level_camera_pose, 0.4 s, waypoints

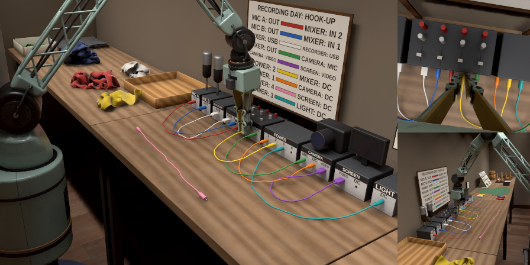R 177 631 1516, 10 99 6, 55 0 -84, 10. Base. Camera 686, 0 40 92, 100 -1 0
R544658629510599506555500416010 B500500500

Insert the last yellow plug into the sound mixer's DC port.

R544658629509599506555500416023
